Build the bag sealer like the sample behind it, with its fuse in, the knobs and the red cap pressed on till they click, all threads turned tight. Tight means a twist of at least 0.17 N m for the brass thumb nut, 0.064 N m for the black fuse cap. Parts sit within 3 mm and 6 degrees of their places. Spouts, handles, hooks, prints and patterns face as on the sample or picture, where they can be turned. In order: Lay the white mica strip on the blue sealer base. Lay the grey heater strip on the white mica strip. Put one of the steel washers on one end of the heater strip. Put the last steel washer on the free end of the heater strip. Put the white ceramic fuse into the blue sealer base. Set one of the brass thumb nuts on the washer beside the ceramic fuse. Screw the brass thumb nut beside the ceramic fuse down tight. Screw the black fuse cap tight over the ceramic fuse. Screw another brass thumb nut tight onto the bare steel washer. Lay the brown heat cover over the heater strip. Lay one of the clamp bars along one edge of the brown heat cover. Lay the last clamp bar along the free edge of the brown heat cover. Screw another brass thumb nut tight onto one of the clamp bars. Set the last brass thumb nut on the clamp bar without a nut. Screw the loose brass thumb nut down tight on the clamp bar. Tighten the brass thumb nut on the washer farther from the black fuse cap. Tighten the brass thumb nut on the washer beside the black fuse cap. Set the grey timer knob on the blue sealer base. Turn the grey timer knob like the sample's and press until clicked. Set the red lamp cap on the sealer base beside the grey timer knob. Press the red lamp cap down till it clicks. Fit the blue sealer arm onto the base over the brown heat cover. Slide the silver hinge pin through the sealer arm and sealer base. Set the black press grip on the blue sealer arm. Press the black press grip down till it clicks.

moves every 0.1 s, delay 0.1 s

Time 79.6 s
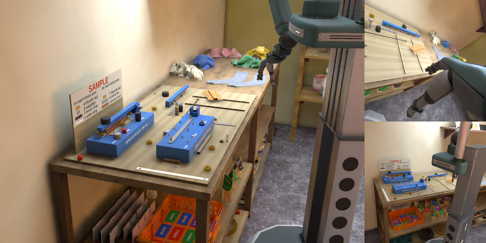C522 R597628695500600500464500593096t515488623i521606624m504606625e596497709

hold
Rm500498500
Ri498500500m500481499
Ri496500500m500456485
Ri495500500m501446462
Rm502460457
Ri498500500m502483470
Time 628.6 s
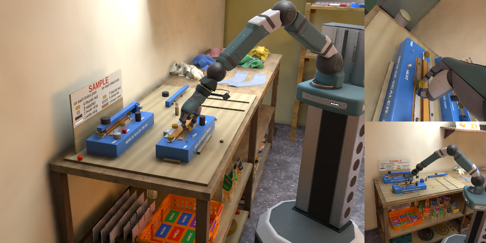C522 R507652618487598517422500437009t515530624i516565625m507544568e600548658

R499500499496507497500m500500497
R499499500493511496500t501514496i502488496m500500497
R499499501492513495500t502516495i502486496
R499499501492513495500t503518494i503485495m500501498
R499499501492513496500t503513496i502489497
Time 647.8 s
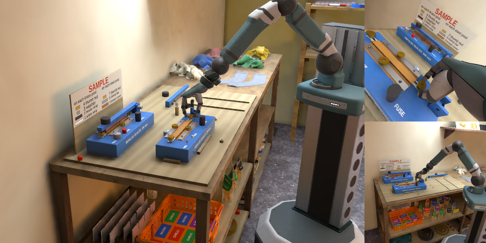C522 R511652649498598479400500509014t511527624i516567626m507544564e604540672

Rt502499500i499500500m500500506
Rm500500505
hold
hold
R496490498502497500500t501495500i500505500m500500501
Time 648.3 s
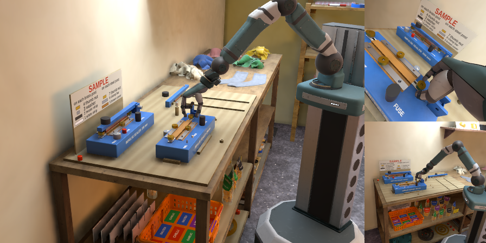C522 R511652649498598479400500509018t515524624i515570626m507544573e604540672

R492482496504494499500
R487483494507491499500t500496500
R483490493508488499500
R481496492509487499500
R481499492509487499500
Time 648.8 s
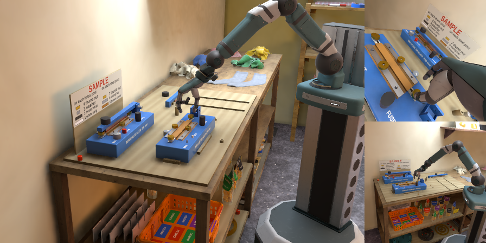C522 R506646647501599488400501497025t515519624i515575626m507544574e603541672

R482500492509486499500
R482501492509486499500
R482502493509486499500
R482504493509486499500
R482506492509486499500
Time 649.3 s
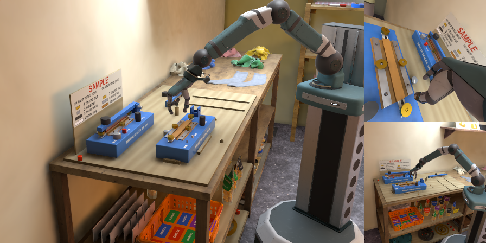C522 R496646644504600506404506472025t515519624i515575626m507544574e596549669

R482509493508486499500
R482516494508486499500
R483522494507487500500
R489526495505492500500
R495525498502496500500
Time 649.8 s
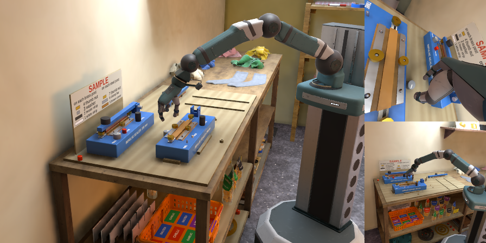C522 R487653641503597523414514451025t515519624i515575626m507544574e587563666

R499515500
R500506500
hold
R500500500
R500501500
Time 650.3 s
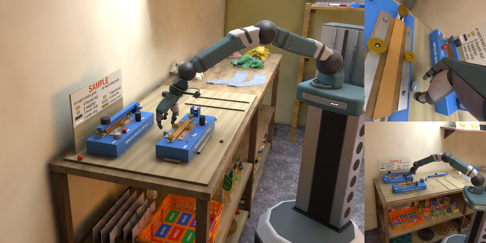C522 R485660640502597525416515448025t515519624i515575626m507544574e585568665

R500508500
R501515500
R500517500
R500514500
R500510500
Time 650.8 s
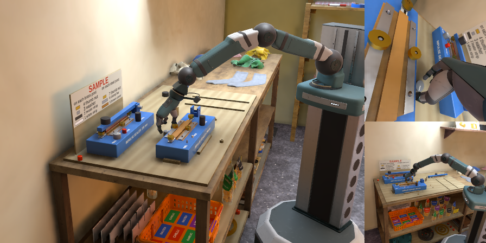C522 R485666640502597524416515448025t515519624i515575626m507544574e584570665

R500507500
R500504500
hold
hold
Rt500506500i500494500
hold
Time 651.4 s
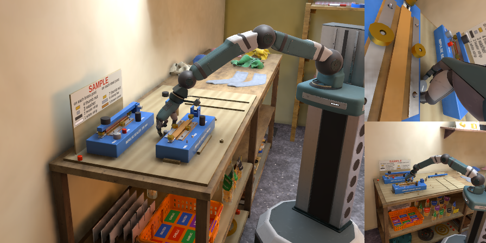C522 R485668640502597524416515448025t515519624i515575626m507544574e583572664

Ri500494500
Rt500504500i500494500
Rt500504500i500494500
Rt500501500
Rt500503499i500495498
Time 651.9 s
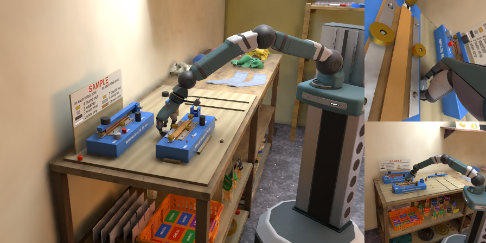C522 R485668640502597524416515448015t515525624i515567626m507544574e583572664

Rt500507498i501492497m500500498
Rt501511497i502490497m500500497
Rm500500497
Rm500500497
Rm500500497
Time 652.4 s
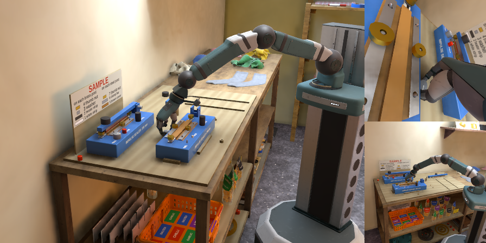C522 R485668640502597524416515448013t515526624i516566625m507544571e583572664

Rt501509498m500500497
hold
Rm500500497
R500498500
R500487500m500500497
R501474499
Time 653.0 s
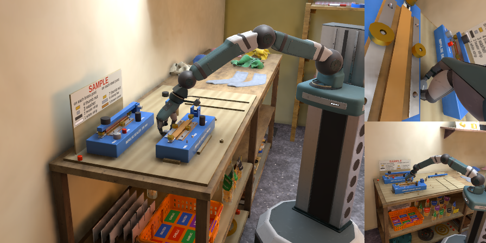C522 R485668640502597524416515448014t515526624i516566625m507544566e583572664

R502461497m500501498
R503455493500499500500
R507457483500497500500
R511464473500495500500
R515477463500493500500
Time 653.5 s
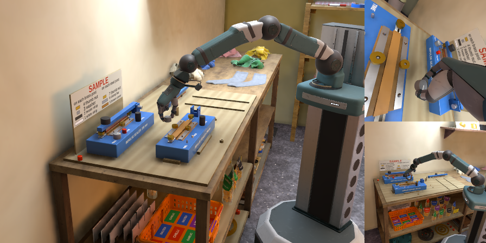C522 R487649637501597524417514446014t515526624i516566625m507545563e588562664

R517490457500492499500
R519499454500492499500
R519503453500492500500
R519505453500492500500
R520506453500492500500
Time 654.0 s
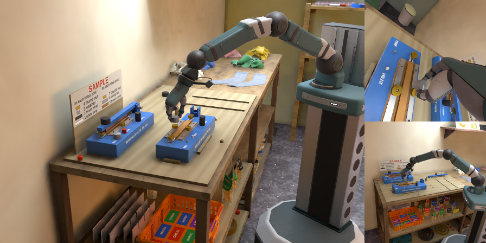C522 R495643615498597525425515436014t515526624i516566625m507545563e593558655

R519507453500492500500
R518508456500493500500
R514511466500495500500
R510513477500497500500
R505509488500498500500
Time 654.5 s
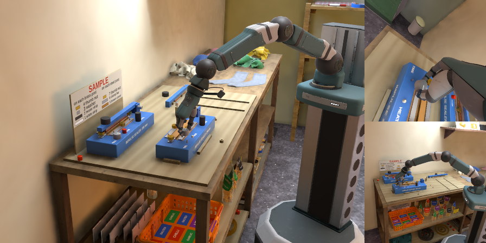C522 R504648593495597524434515426014t515526624i516566625m507545563e596562646

hold
R501500499
hold
hold
hold
R501501500500498502500
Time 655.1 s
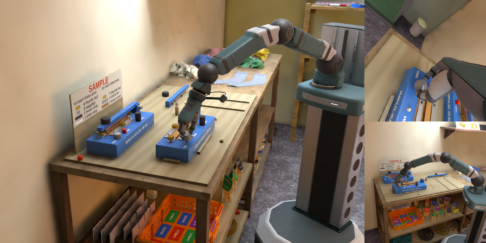C522 R506650590494597524436515425014t515526624i516566625m507545563e596563644

R501501500501495503500
R502501500502493504500
R502502500502492505500
R502503500502493504500
R501503500502494503500
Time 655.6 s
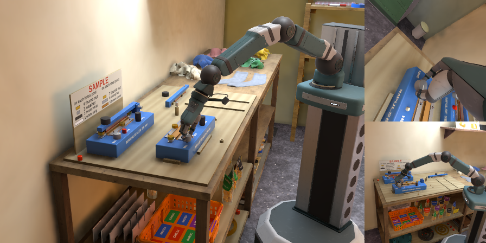C522 R506651590485595526443513419014t515526624i516566625m507545563e597561644

R500505500
R500507500500499501500
Rt502509498m500500499
R500502500
hold
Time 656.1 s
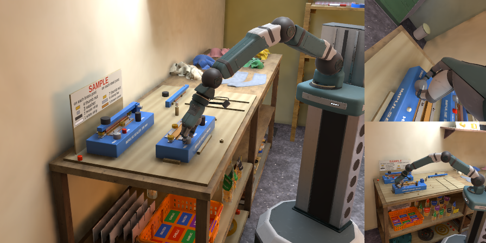C522 R506653590482595526446513417014t516526624i516566625m507545563e597562644

hold
Rt501505499i500495499
R501500499t499500500i500500501
Rt500498500i500502500
Rt500496500i500504500
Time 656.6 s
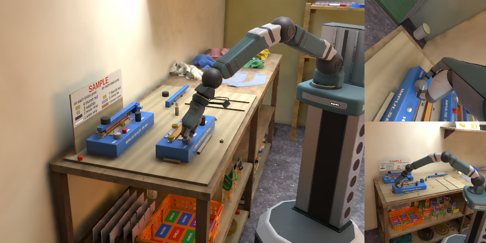C522 R506653590482595526446513417016t515525624i515567626m507545562e597562644

Rt500494500i500507499m500499503
Rm500499507
R499500501t500498501m500498507
Rm499500506
Rm499500505
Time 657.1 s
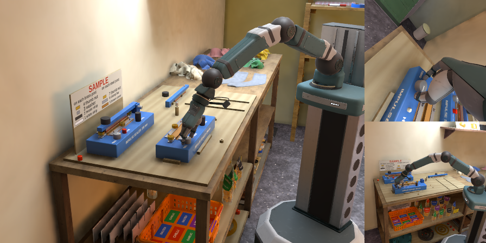C522 R506653590482595526446513417024t515519624i515574625m507543569e597562644

hold
R500500500498503499500
R501500500495508498500m500500501
R501500500493511497500
R501499500492513497500
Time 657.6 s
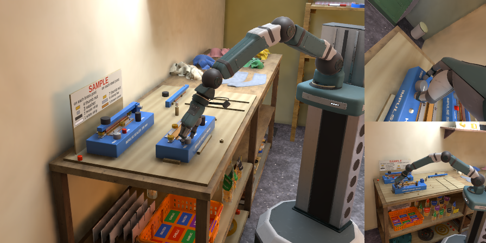C522 R507654590485596523440510421024t515520625i516574625m506543573e597561644

R501500499491513497500
R501501499492513497500
R502501500492513497500
R502500500491513497500
R502500500491513497500
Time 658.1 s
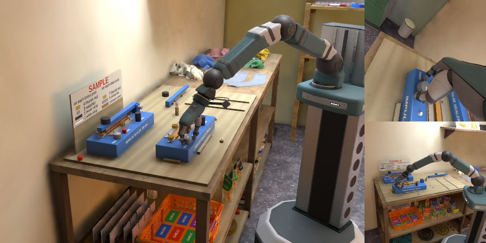C522 R508654589495599511423503436024t515520625i516574625m506543574e597560645

R501500499492512497500
R503501501494509498500
R505500504497505499500
R506500505
hold
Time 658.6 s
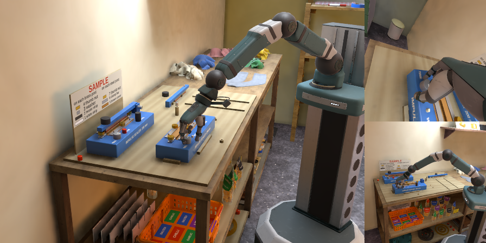C522 R510654589500600500414500449024t515520625i516574625m506543574e598557646

R499500502500500500500
R496500504500501500500
R495500506i499499500
R495500508500501500500
R496500508500502500500i499497500
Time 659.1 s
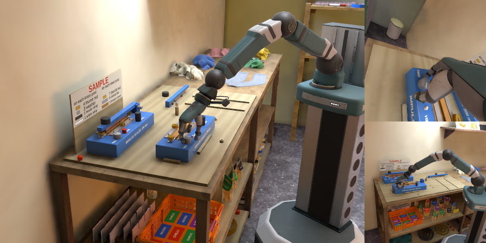C522 R508654591500600500413500450025t515520625i515576625m506543574e598557647

R498500509
R499500507i500496500
hold
R498500500i501497500
R495500497
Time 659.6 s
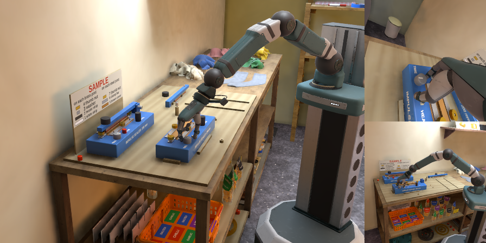C522 R507654594500600500412500452024t515520625i514575625m506543574e598557648

R494500495
R496500494i501500500
R500500493500499500500i500501500
R502500493
R501499495
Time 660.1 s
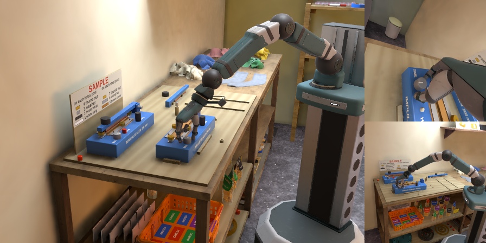C522 R506654591500600500413500451024t515520625i516574625m506543574e597559647

hold
hold
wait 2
R501500501
R505500503
R508500504
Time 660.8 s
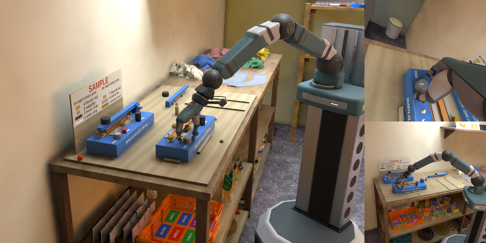C522 R506654591500600500413500451024t515520625i515574625m506543574e597559647

R506500503
hold
hold
R501500500
Ri500497500
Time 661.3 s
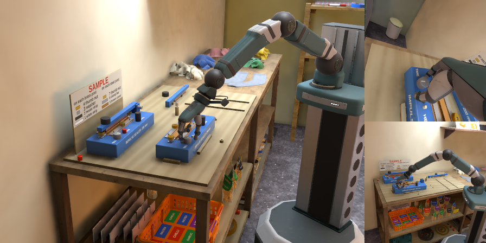C522 R508654592500600500413500451025t515520625i515576626m506543574e598557647

R500500499
R496500497i500496499
R493500496
R495500497
Ri500501500
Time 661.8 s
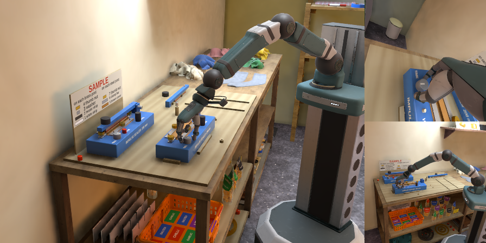C522 R506654591500600500413500451023t515520625i515573625m506543574e597559647

hold
hold
R499500500
R499499501
R503499503
R507500505
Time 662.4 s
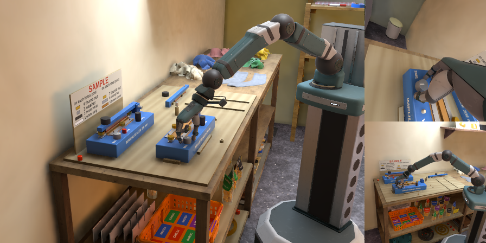C522 R506654591500600500413500451024t515520625i515574625m506543574e597559647

R507500503
R503500501
Ri500498500
hold
Ri500497500
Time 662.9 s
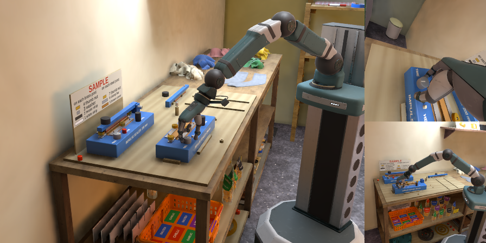C522 R508654592500600500413500451025t515520625i515576625m506543574e598557647

R500500499i500496500
R496500497
R493500496i500496500
R494500497
R498500499i500501500
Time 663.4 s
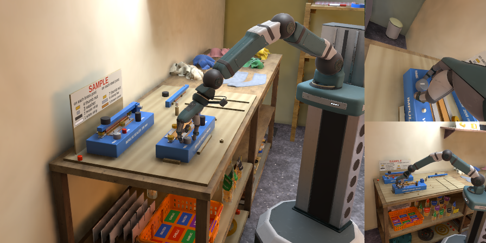C522 R506654591500600500413500451023t515520625i515573625m506543574e597559647

hold
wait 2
R500500501
R504499503
R507499504
R506500503
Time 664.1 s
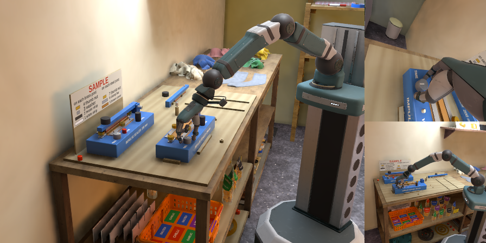C522 R507654591500600500413500451024t515520625i515574625m506543574e597558647

hold
Ri500498500
R501500500
Ri500497500
R500500499
R496500497i500496500
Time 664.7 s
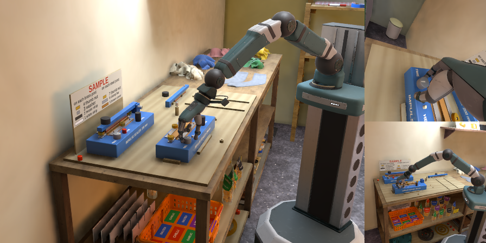C522 R508654592500600500413500451025t515520625i515576626m506543574e598557647

R493500496
R495500497
R498500499i500501500
hold
hold
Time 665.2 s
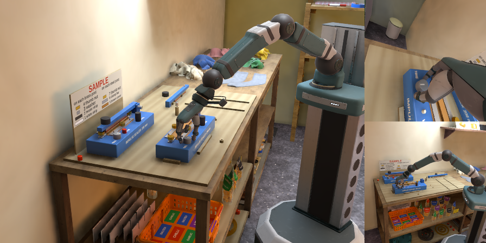C522 R506654590500600500413500451024t515520625i515573626m506543574e597559647

R499490500
R499481500t500506500i500494500
R500484501
R500494500t500506500i500494500
Rt500506500i500494500
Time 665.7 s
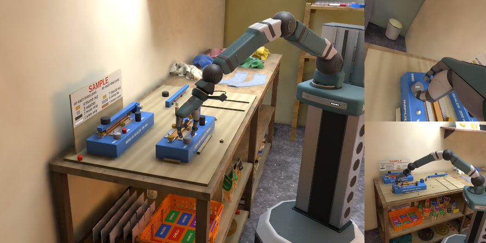C522 R506648591500600500413500451018t515524625i515570626m506543574e598557647

R500500500t500506500i500494500
Rt500506500i500493500
Rt499506500i500493500
Rt500506499i501493499
Rt500506499i501493499
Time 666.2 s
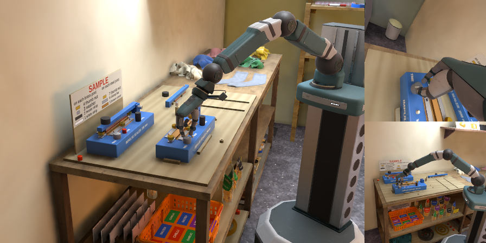C522 R506648591500600500413500451005t515532625i515561626m506543574e598557647

Rt500505500i501494500
Rt500504500
Rt500504500i501495500
Ri500497500
Rt500505498i500494498
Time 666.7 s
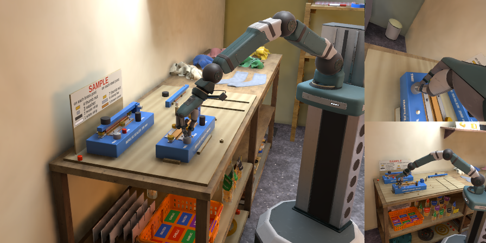C522 R506648590500600500413500451000t515539625i517553626m506543574e598557647

Rt500510497i501489496m500500497
Rt500508498i501493498
Rt500505499i500499500m500500497
Rt500504499i500502500
Rt500505499i501500500m500500501
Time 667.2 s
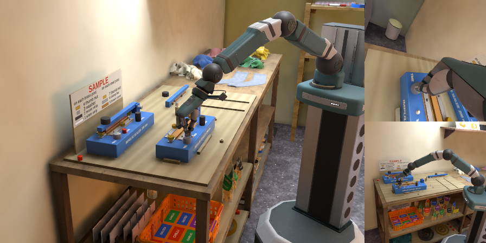C522 R506648590500600500413500451000t515539625i517550625m506543571e598557647

Rt501506498i501498499
R500501500t500504499i500499500
R500503500500499500500t500503499i499500500m500500501
R500504500m500500502
R500505500500500500500t501506498i501496499m500501500
R500506500t501511497i502491497m500500498
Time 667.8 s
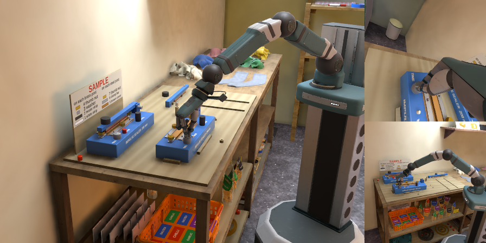C522 R506649590500600500413500450000t514540625i516552626m506543572e598557647

R500508500t503524489i505478489m500500497
R500511500t505536481i507466480m500500497
R499513500t506538478i508465477m501500497
R499514500t507538479i508466478m501500497
R499517501m500500497
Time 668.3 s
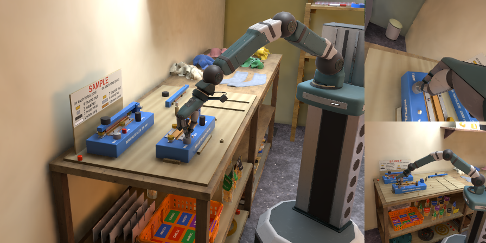C522 R506650590499600500413499450000t512542624i517549625m506544569e598558647

R498519501i507466478m500500497
R498521501t508536481i507468480m500500497
R497523501t508535482m500501498
Rt508532484i506471483
R497504499t507530486i505473485
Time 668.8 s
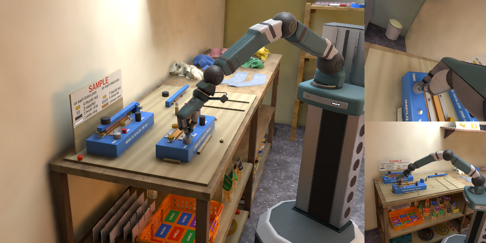C522 R507650590499600499413499450000t511543624i518548625m507544564e598558647

Rt507529487i505474486
R497504499t507525489i504477488m500500501
Rt505500501i499503501m500499503
R499504499i499502501m500499506
R500504499t507524490i504477489
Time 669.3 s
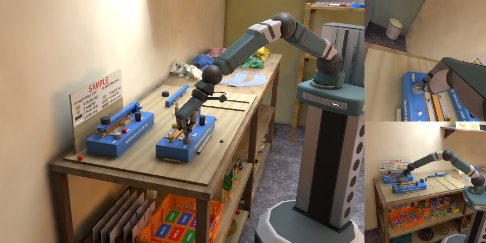C522 R506650590500600500413500450000t510543624i517550625m506544565e598558647

R501504499500500500500t507526488i505474487m500500501
R501500499m500501498
R500495500t508523490i504479490
R499487500t510527486i505475485m500500498
R500483500t511528484i505476484m500500497
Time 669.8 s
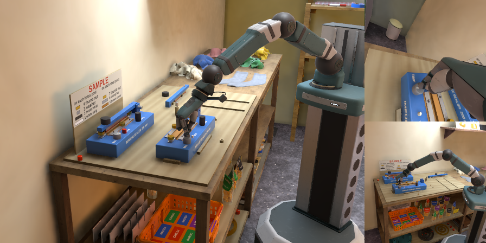C522 R506649590500600500413500450000t508551621i519540621m506545568e598557647

R500488500t507492504i498512505m500499501
R499496501m500498504
Rm500498505
Rt507493503m500499504
Rt508511496i503492496m500500497
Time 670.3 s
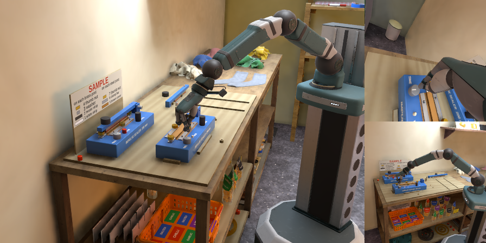C522 R506644590500600500413500450000t508549622i518542622m506543570e599556648

Rt507505499i502498499m500500497
Rt506498501i501506502m500500497
R501500499t506497502i501508503m500500497
hold
Rt504497502m500500499
hold
